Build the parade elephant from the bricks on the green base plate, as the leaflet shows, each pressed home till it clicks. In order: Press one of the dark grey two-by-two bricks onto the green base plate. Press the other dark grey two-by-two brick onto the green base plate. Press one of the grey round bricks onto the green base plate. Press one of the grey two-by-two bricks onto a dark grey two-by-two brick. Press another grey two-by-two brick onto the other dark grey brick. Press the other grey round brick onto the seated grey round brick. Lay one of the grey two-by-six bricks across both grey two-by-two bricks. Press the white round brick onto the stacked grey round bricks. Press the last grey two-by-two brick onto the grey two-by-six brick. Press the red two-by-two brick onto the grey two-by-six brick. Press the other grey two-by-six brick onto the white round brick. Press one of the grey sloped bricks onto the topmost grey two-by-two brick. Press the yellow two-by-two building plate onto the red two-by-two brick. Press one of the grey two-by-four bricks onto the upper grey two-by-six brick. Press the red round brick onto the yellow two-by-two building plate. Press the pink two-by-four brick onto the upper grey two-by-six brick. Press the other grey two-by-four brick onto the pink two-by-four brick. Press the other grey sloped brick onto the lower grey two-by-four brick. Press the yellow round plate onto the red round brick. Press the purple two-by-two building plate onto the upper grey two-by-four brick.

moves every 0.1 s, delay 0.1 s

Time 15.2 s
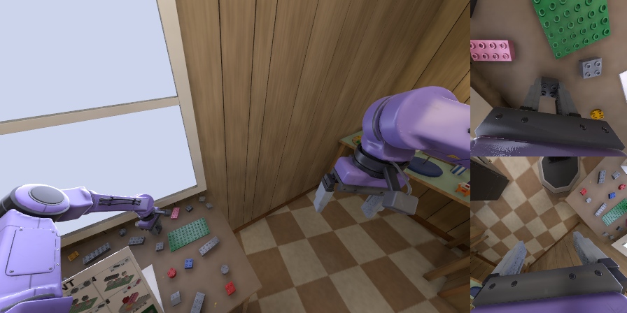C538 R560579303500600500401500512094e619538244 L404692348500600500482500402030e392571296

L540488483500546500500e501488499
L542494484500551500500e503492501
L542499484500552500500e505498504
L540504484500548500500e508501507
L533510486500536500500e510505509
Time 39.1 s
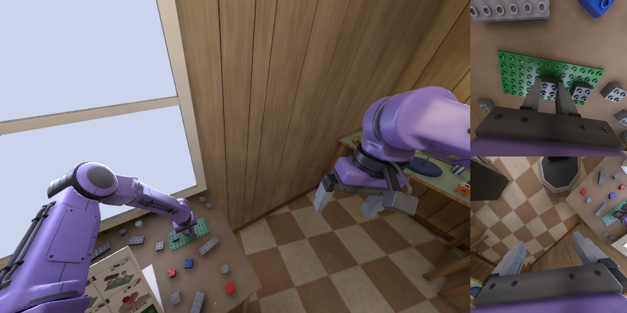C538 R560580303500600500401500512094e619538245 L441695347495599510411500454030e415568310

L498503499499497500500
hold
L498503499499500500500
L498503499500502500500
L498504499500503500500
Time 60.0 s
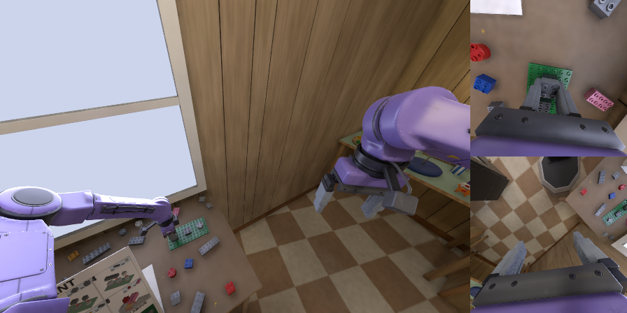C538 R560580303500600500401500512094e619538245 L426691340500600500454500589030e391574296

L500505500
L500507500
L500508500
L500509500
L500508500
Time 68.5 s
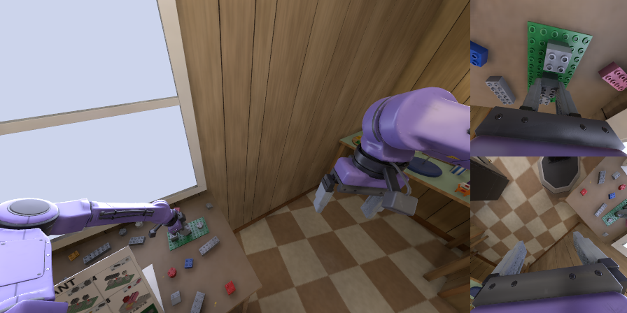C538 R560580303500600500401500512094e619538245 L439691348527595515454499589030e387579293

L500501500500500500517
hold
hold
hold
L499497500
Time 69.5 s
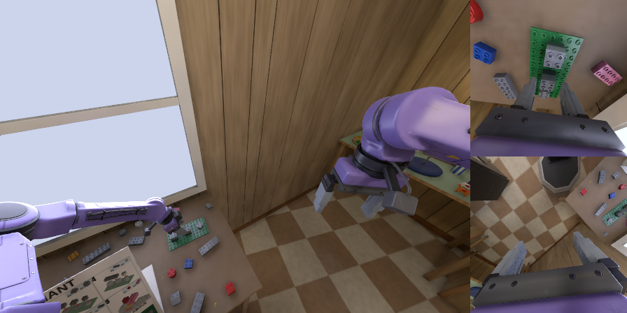C538 R560580303500600500401500512094e619538244 L433683344527595515454499589047e380576284

L433499480e470512448
L429503488499499500500e478512456
L428504496499495500495
L428503503499482500500
L428503507500466500500
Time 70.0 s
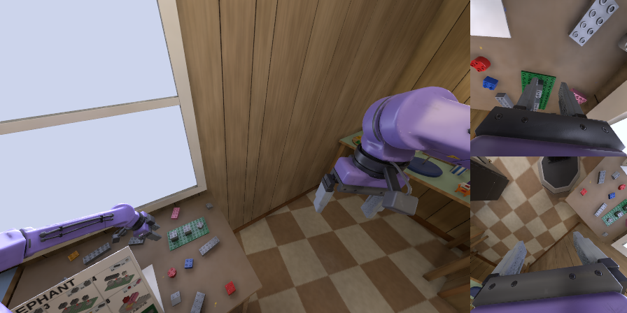C538 R560580303500600500401500512094e619538245 L404683339526595516448500586042e371580266

L431503509500453500500
L435503509500446500500
L439502510500443500500
L440502510500443501500
L440504509500446501500
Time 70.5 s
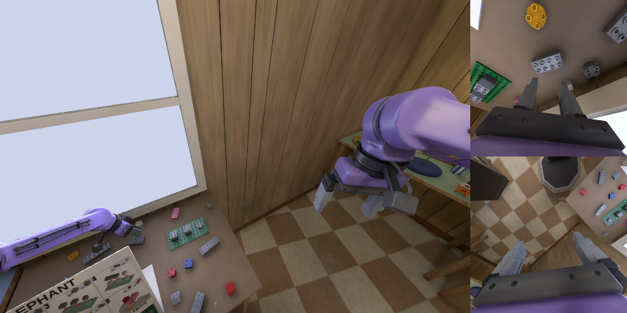C538 R560580303500600500401500512094e619538245 L377684343509595529404500529042e369582259

L442507508500451501500
L452512507501463500500
L466515505501476500500
L481512503
L492506502500495501500
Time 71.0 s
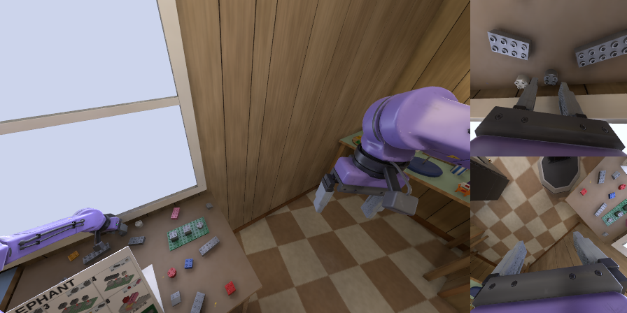C538 R560580303500600500401500512094e620538244 L359689345494595530402501479042e371581266

hold
hold
hold
hold
L502502500
L503504500
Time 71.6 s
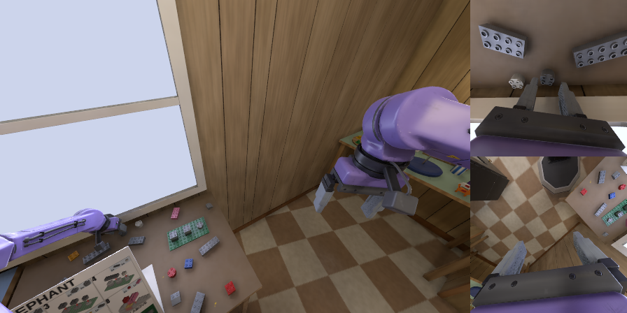C538 R560580303500600500401500512094e619538245 L358689345493595530403500478042e371581267

L503507499
L502510499
L501512499
L501513500
L500514500
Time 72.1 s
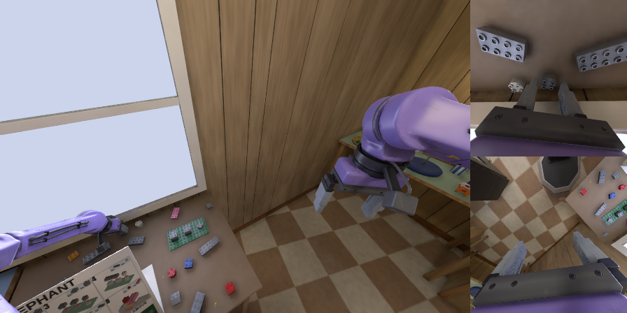C538 R560580303500600500401500512094e619538245 L359693345493595530403500478042e373581270

L500513500
L500509501
L500504500500500500477
L500501500
hold
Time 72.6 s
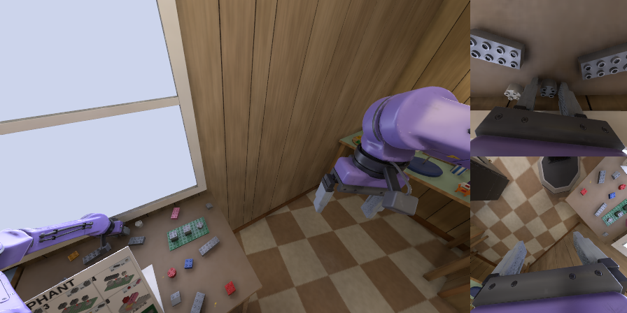C538 R560580303500600500401500512094e619538245 L359697345493595530403500478030e374582273

hold
L501497500
L503484500
L509470501500502500500e489495473
L530465503500508500500
L551469505500515500500
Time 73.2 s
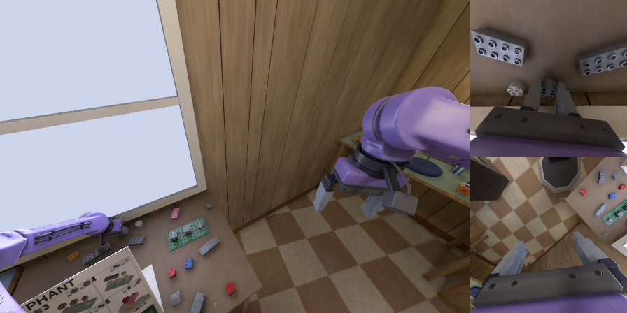C538 R560580303500600500401500512094e619538244 L361691345493595530402500479029e371581266

L569479507500523500500
L577487508500529500500
L581492508500534500500
L582494508500536499500
L582495507500538499500
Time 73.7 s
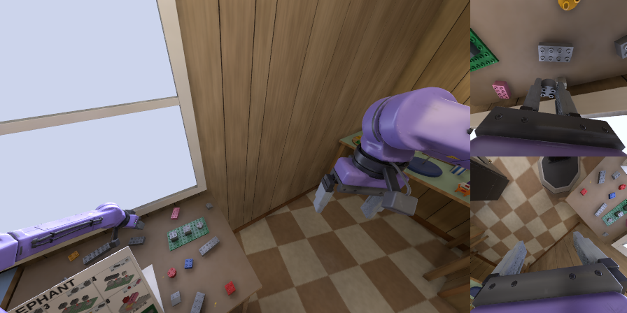C538 R560580303500600500401500512094e619538245 L390684348504595531401499515029e372579269

L582495506500539499500e516492533
L581495506500540500500e520493536
L581495506500539500500e523495537
L581495506500537500500e528496540
L580496505500534499500e531500540
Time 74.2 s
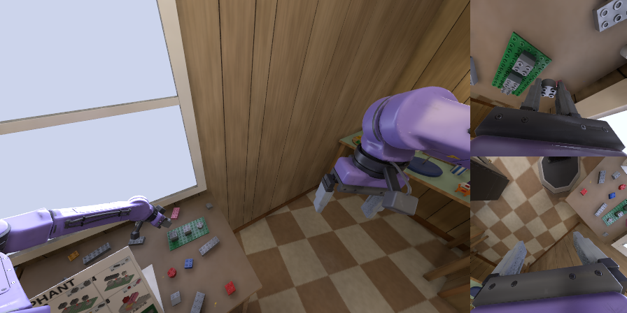C538 R560580303500600500401500512094e619538245 L423681352520595524425499566029e381576284

L576501505500529499500e534503539
L569507504500523499500
L551516503500515500500
L532522502500509500500
L515518501
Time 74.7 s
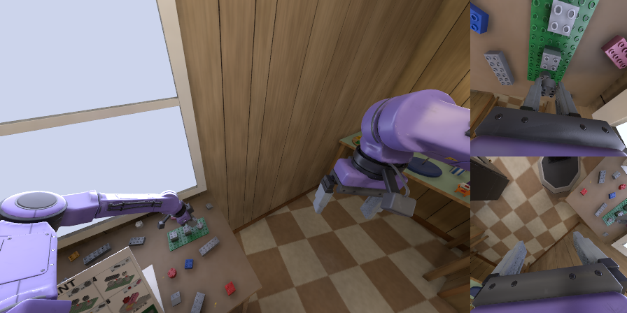C538 R560580303500600500401500512094e619539245 L451685354527595515453500588029e394579299

hold
hold
hold
hold
hold
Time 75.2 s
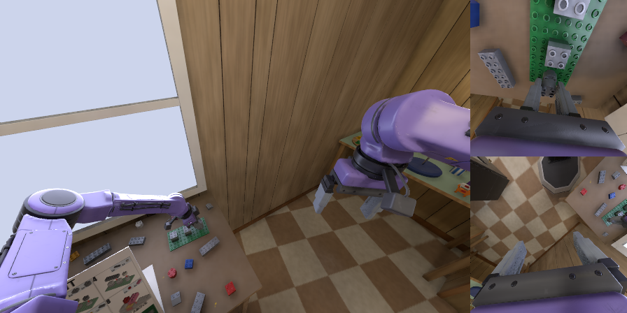C538 R560580303500600500401500512094e620539245 L454688354527595514454500589029e396580300

L500503501
L499505501
L499506501
L499505501
L500505500
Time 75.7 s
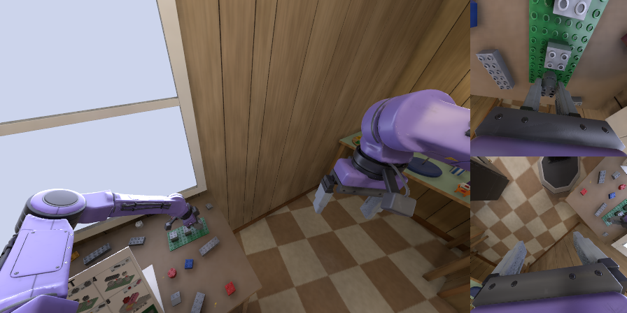C538 R560580303500600500401500512094e620539245 L454690354527595514454500589029e397581300

L500505500
L500506499
L500508499
L500509499499500501500
L500510499
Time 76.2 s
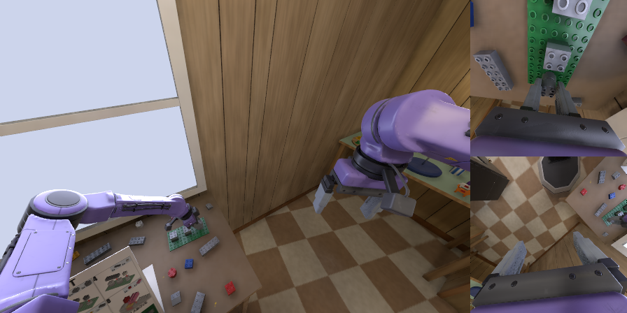C538 R560580303500600500401500512094e619539245 L454691355528595515454499589029e397582301

hold
hold
hold
hold
L500505499
L500502499
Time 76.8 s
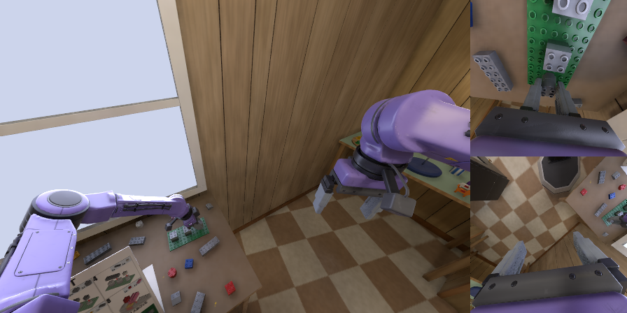C538 R560580303500600500401500512094e620539245 L454691355527595514454500589029e397582301

L500501499500500500500
L500501499500500500517
hold
hold
L500500500
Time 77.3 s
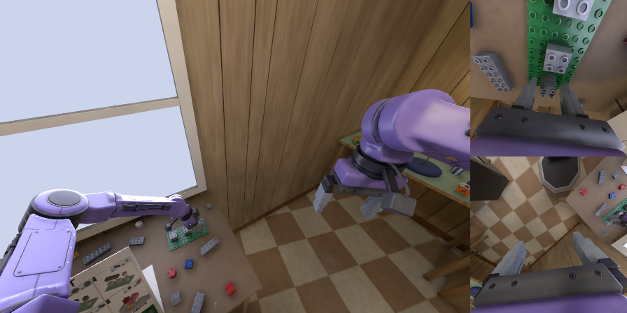C538 R560580303500600500401500512094e620539245 L454691354527595514454500589046e397582301

L500497500
L500485500
Re499500500 L502472498499499501500e492484494
L507468490497495506500e498477498
L512474481494491511500e512474507
L514485476491488514500e524475514
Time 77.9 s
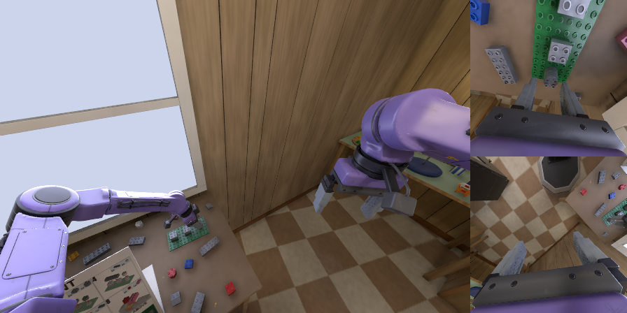C538 R560580303500600500401500512094e620538245 L456682351522597513450500587046e397575300

L514494475490486516496
L516501471489486515500
L520505467490488513500
L525512462493492509500
L528518461e533503514
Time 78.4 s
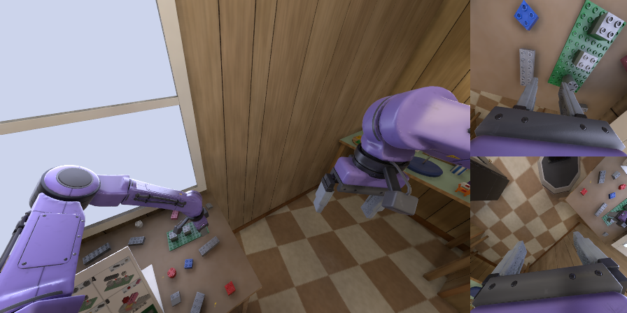C538 R560580303500600500401500512094e619538244 L463682339502600501436500577042e411567307

L524524468e526509511
L516525479e518514508
L507519490
hold
hold
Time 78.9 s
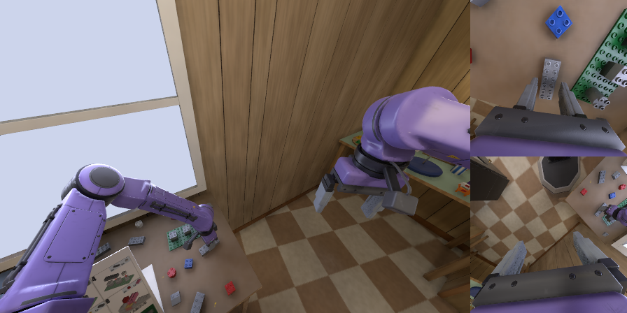C538 R560580303500600500401500512094e619538244 L469690330500600500435500576042e418571311

L500501499
hold
hold
L500505500
L500510500
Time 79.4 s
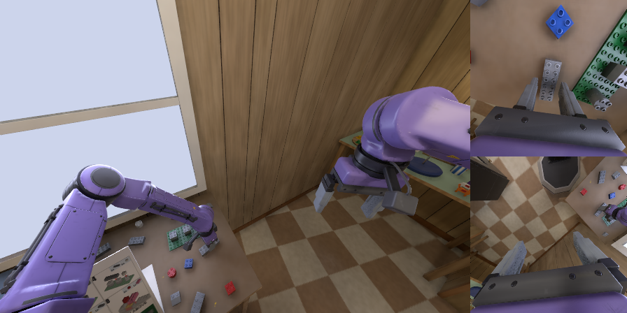C538 R560580303500600500401500512094e619538245 L469691330500600500435500576042e419572311

L500514500
L500514500
L500514500
L500514500
L500510500
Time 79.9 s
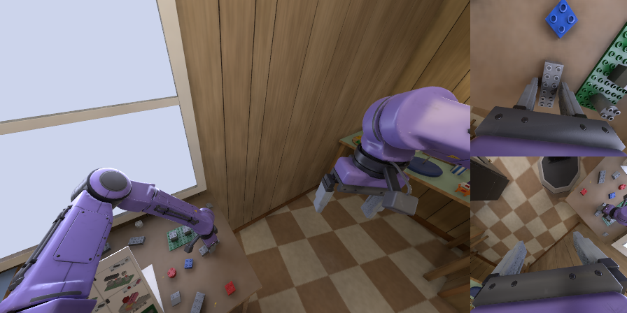C538 R560580303500600500401500512094e619538244 L469697330500600500435500576042e421576312

L500505500500500500477
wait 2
L500500500
L499498500
L497486501e490493497
L490473504500501500500
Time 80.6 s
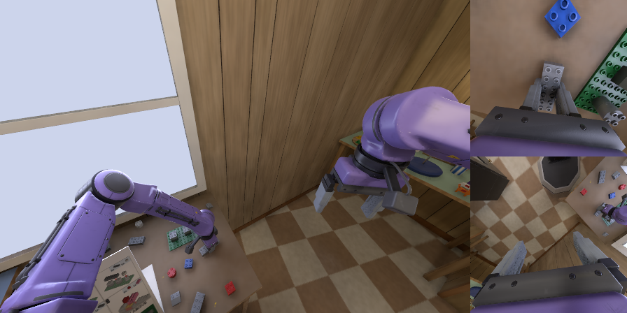C538 R560580303500600500401500512094e619538244 L469698330500600500435500576030e421576312

L473467510500504500500
L455469516500507500500
L441474520500511500500e450487476
L436478522499513500500e450493473
L436483522499513501500e455498473
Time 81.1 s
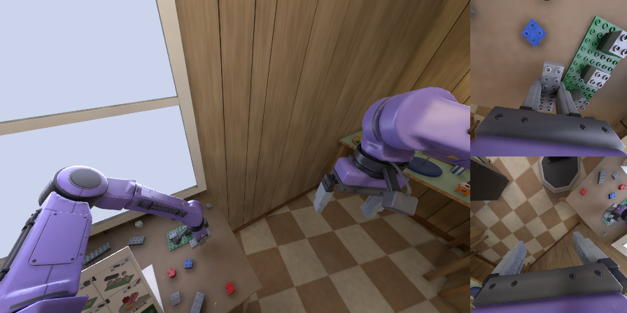C538 R560580303500600500401500512094e619538245 L454685336501600500442500581030e403569304

L441488521500512501500e464501476
L454497516500509501500
L468506511
L482508506
hold
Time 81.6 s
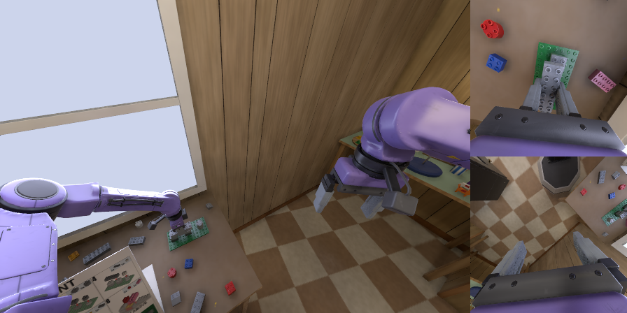C538 R560580303500600500401500512094e619538245 L434683343500600500453500589030e394570298

hold
hold
hold
L500502500500501500500
L499505500
L499506501
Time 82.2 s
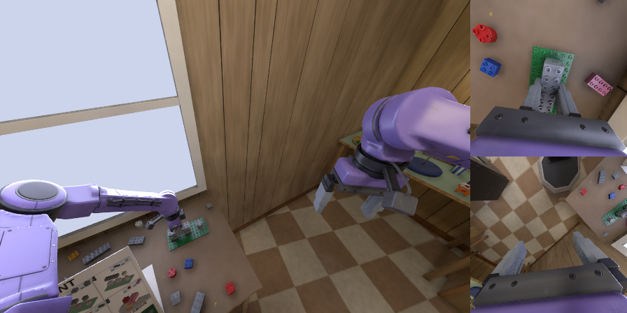C538 R560580303500600500401500512094e619538245 L433684343500600500454500589030e394571298

L500506500
L500505500
L500506500
L500507500
L500509500
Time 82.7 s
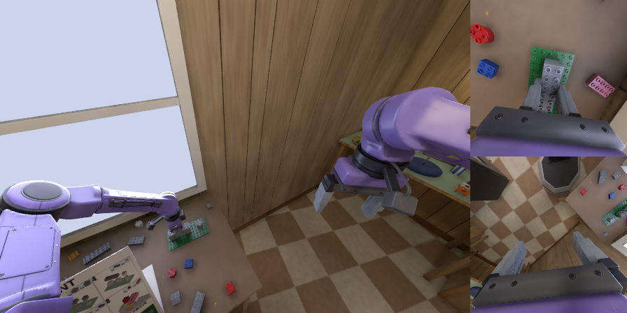C538 R560580303500600500401500512094e619538245 L433686344500600500454500589030e394572299

L500511500
L500513500
L500515500
L500514499
L500515499
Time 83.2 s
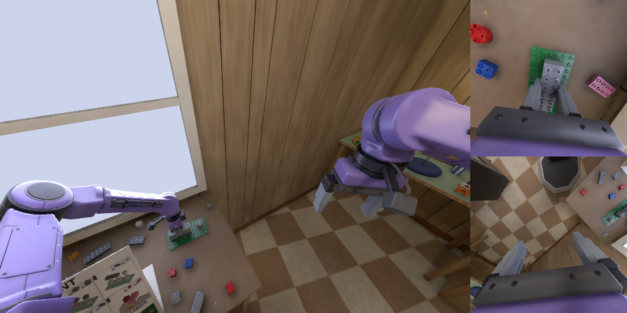C537 R560580303500600500401500512094e619538246 L433687345500600500454500589030e395573300

hold
hold
L500508499
L500502500500500500500
L500501500
L500501500500500500517
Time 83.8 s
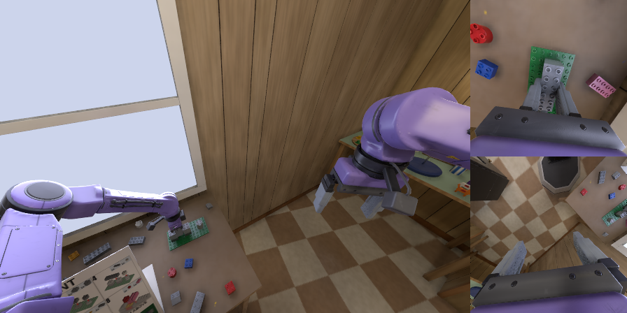C538 R560580303500600500401500512094e619538245 L433687344500600500454500589030e395572299

hold
hold
hold
L500497500
L499483499e491495492
L496469498500496499500
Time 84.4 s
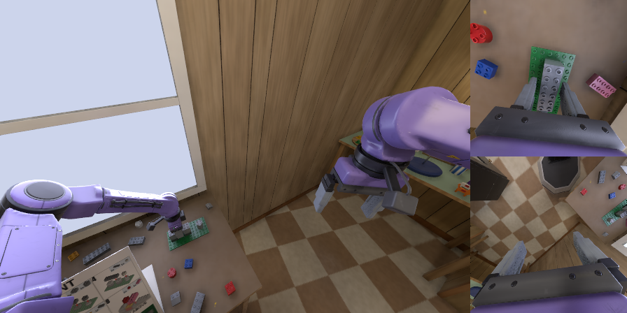C538 R560580303500600500401500512094e619538244 L433687343500600500454500589047e394571298

L485466494502481497500
L473473489504463495500
L465486488506450493500e464496459
L464496492508443493495e468503461
L465502498510441494500e475506467
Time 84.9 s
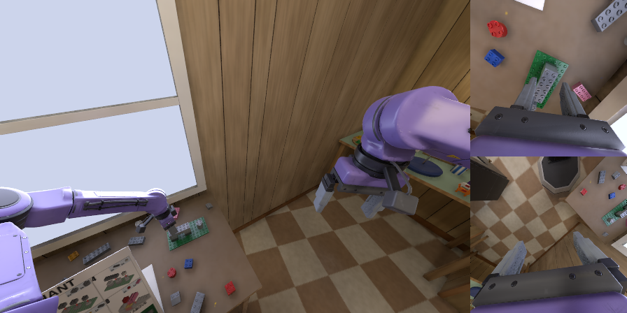C538 R560580303500600500401500512094e619538245 L424676341504600507423499563047e381567284

L466504503511440496500e482505474
L464504507511440498500e487504480
L462504510511440499500e492506488
L455505514511443501500
L447506518510449502500
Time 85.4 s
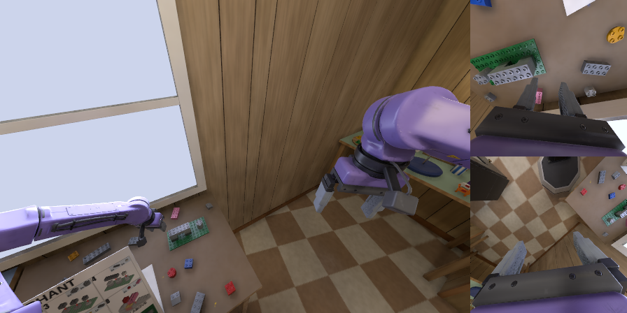C538 R560580303500600500401500512094e619538245 L409677343495597523402500482042e376570276

L440508523507466503500
L435509527504482502500
L436514527e504510509
L442518525
L457523519
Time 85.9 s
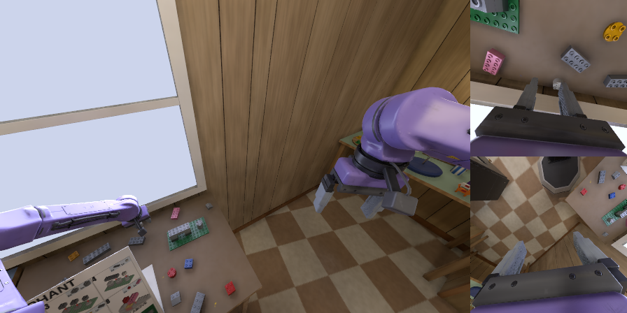C538 R560580303500600500401500512094e619538244 L384682352484595526416500446042e378572279

L473525513
L487519507
L496510503
hold
hold
